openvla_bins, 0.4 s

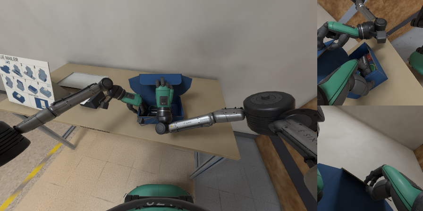R 9 -111 526, 0 -68 73, 0 -73 -68, 0, tips 17 41 123, 28 55 125, 6 57 123, -10 43 56, -22 42 51. L -110 41 591, 11 66 74, -99 8 8, 3, tips 15 -41 122, 22 -59 124, 6 -59 124, -10 -43 56, -22 -42 51. Base. Head 0 42. Camera 1316, 0 -67 -74

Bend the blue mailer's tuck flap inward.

128 128 129 130 128 127 0 128 126 129 128 127 128 127 127 127 128 128 128 128 128 128 128 128 128 128 128 128 0 128 128 128 128 128 128 128 128 128 128 128 128 128 128 128 128 128 128 128 128
